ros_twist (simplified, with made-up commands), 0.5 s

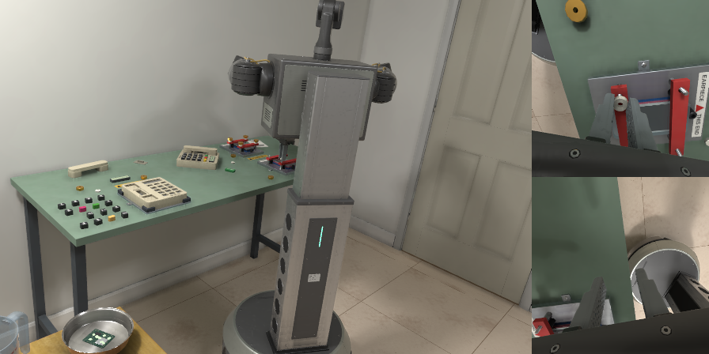R 418 -229 96, 0 0 -100, -82 -58 0, 38. L 386 -12 75, 0 0 -100, 98 18 0, 17. Base. Camera -1465 615 692, 90 -27 -35, -25 -96 10

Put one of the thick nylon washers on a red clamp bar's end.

right_twist: {linear: {x: 0.000, y: 0.000, z: 0.000}, angular: {x: 0.00, y: 0.00, z: 0.00}}
right_gripper: {position: 0.038}
left_twist: {linear: {x: 0.000, y: 0.000, z: -0.021}, angular: {x: 0.00, y: 0.00, z: 0.00}}
left_gripper: {position: 0.011}
cmd_vel: {linear: {x: 0.000, y: 0.000}, angular: {z: 0.000}}
